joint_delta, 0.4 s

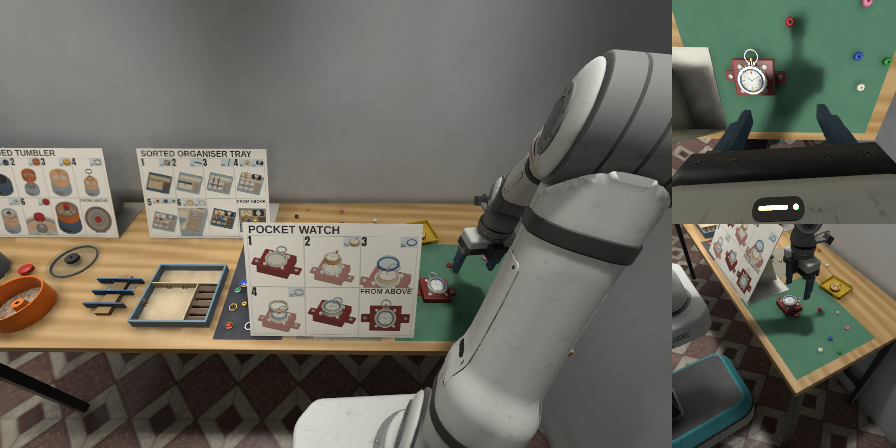R joints 31 18 121 0 42 -34, 429 -221 147, 0 0 -100, 5 -100 0, 80. Torso joints 480. Base. Camera 6 146 716, 72 -3 -69, -5 -100 0

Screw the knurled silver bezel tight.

done
